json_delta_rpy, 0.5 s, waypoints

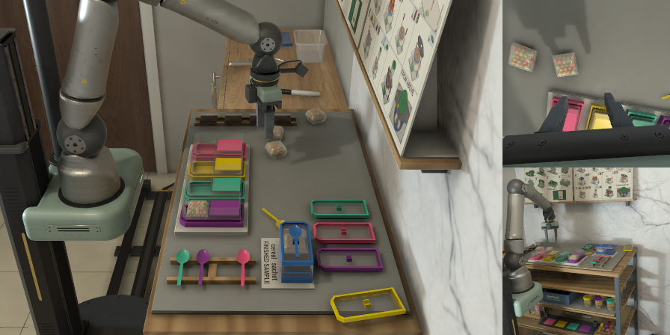R 478 35 116, 0 -1 -100, 28 -96 0, 54. Base. Camera 458 -1236 799, -1 85 -53, 100 1 0

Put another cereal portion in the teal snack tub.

{"arm": {"position": {"x": 31.0, "y": 49.4, "z": -35.4}, "rotation": {"roll": 0.3, "pitch": -0.2, "yaw": 3.6}}}
